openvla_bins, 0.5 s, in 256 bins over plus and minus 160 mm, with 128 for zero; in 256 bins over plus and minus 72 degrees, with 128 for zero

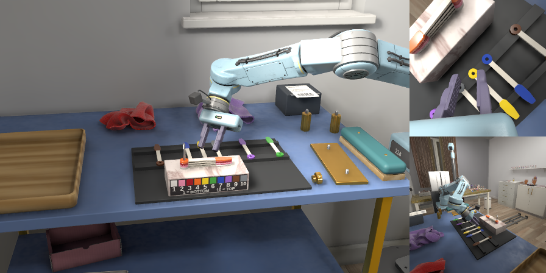R -2 19 1158, -31 92 -25, -90 -19 40, 29. Camera 547, 1 -91 -41

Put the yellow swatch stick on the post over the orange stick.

127 147 129 128 128 128 102
